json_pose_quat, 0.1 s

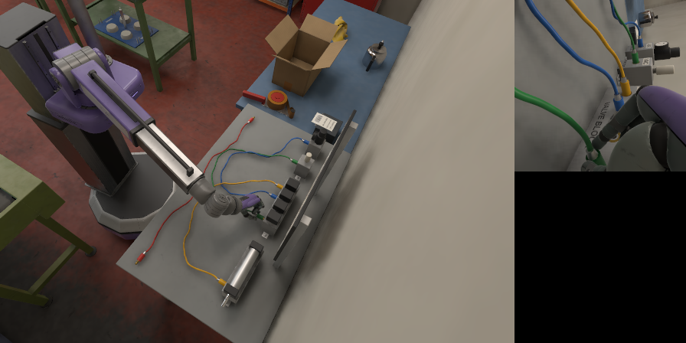R 845 -122 54, 61 -6 -79, 10 100 0, 2, tips 15 32 122, 16 61 122, 6 36 86, -8 32 78, -18 32 70. Base. Camera 927 -569 1126, -13 50 -86, 91 40 10
{"arm": {"position": [0.845, -0.122, 0.054], "rotation": [0.325, 0.047, 0.945, -0.017], "gripper": 0.002, "thumb": [0.015, 0.032, 0.122], "index": [0.016, 0.061, 0.122], "middle": [0.006, 0.036, 0.086], "ring": [-0.008, 0.032, 0.078], "little": [-0.018, 0.032, 0.070]}, "base": [0.000, 0.000, 0.000]}

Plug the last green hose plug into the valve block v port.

{"arm": {"gripper": 0.000, "thumb": [0.017, 0.047, 0.117], "index": [0.018, 0.050, 0.119], "middle": [0.006, 0.035, 0.084], "ring": [-0.008, 0.031, 0.075], "little": [-0.017, 0.032, 0.068]}}
